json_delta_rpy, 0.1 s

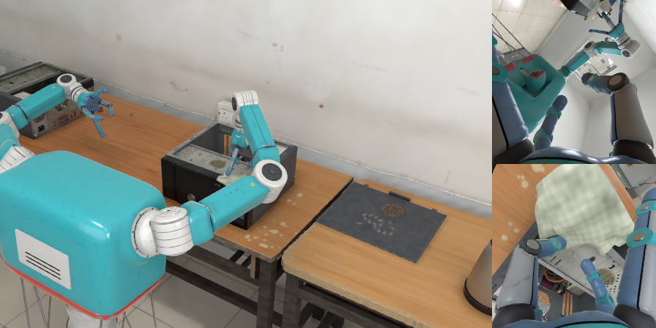R 547 -172 210, 0 -1 -100, 1 100 -1, 29, tips 0 -21 123, 90 0 114, 0 21 123, -92 0 112. L 454 331 273, -13 -97 -21, 99 -13 0, 30, tips 0 22 123, 96 0 108, 0 -21 123, -96 0 108. Camera -761 -968 1137, 73 44 -52, 53 -85 3

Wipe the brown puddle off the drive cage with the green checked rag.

{"right": {"position": {"x": 0.3, "y": 0.0, "z": -9.7}, "rotation": {"roll": 0.0, "pitch": 0.0, "yaw": 0.5}}, "left": {"grip": 0.24}}
